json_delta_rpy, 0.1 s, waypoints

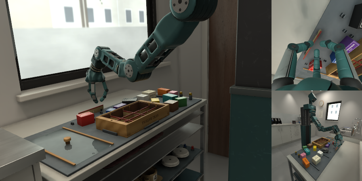R 665 -114 77, -1 0 -100, -100 -1 1, 22, tips 0 -19 153, 16 9 152, -16 9 152. Base. Camera -240 656 381, 63 -75 -22, -77 -63 -6

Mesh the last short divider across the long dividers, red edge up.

{"arm": {"position": {"x": 2.1, "y": -0.6, "z": -3.1}, "rotation": {"roll": -0.2, "pitch": -0.7, "yaw": 0.4}, "grip": 0.14, "thumb": {"thumb_x": 0.0, "thumb_y": -0.1, "thumb_z": 0.0}, "index": {"index_x": 0.2, "index_y": -0.1, "index_z": 0.0}, "middle": {"middle_x": -0.1, "middle_y": -0.1, "middle_z": 0.0}}}
